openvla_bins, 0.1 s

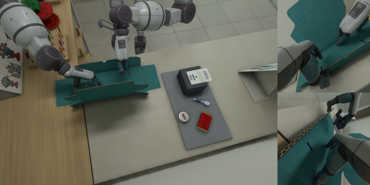R -251 3 857, 10 82 56, 97 -22 14, 87, tips 21 -15 151, 20 130 152, 9 55 93. L -91 -139 887, -2 51 86, -16 -85 50, 34, tips 23 -20 138, 24 -95 139, 8 -54 93. Base. Camera 1633, 4 -40 -92

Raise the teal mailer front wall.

128 128 128 128 128 128 154 128 128 128 129 128 128 128 128 128 128 128 128 130 128 129 67 128 128 128 128 128 128 128 128 128 128 128 128
